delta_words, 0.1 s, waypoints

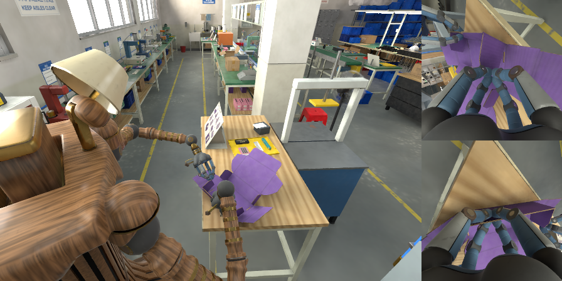R 64 954 769, -1 92 39, 8 -38 92, 2, tips 0 -11 178, 11 0 179, -1 11 178, -11 1 179. L -4 936 994, 46 65 -61, -84 54 -6, 3, tips 0 12 178, 12 1 178, 0 -11 178, -12 0 178. Base. Camera 1019, 0 54 84, 100 0 0

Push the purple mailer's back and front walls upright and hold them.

R down 4 tipnear 1 close 2t499524483i467515474m498467474r535483472 L left 7 up 1 away 19 tipnear 2 ccw 4 tipright 1 close 3t500498499i497501499m500502498r504500498 B500500500
